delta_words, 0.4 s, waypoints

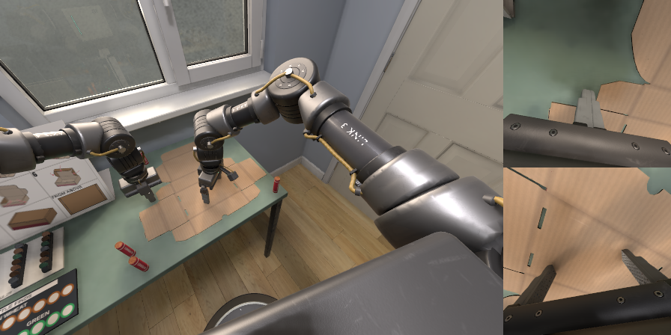R -149 567 411, -12 99 3, -24 0 -97, 110. L -368 570 367, -3 100 -2, 81 3 58, 0. Base. Camera 1383, 0 74 67, 100 0 0

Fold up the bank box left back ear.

R right 1 down 14 away 1 tipaway 0 open 1 L right 9 down 3 away 8 tipaway 0 B500500500
